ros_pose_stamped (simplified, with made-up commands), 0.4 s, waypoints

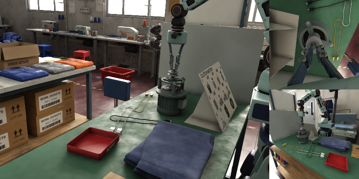R 508 -109 263, 0 0 -100, 89 46 0, 12. Base. Camera 64 1067 520, 48 -82 -31, -86 -51 5
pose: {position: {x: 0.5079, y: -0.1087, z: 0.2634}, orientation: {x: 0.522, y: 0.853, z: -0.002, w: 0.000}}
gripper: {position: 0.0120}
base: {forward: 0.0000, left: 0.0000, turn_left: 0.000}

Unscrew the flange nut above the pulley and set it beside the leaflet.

pose: {position: {x: 0.5076, y: -0.1110, z: 0.2654}, orientation: {x: 0.518, y: 0.856, z: 0.000, w: 0.000}}
gripper: {position: 0.0271}
base: {forward: 0.0000, left: 0.0001, turn_left: 0.000}
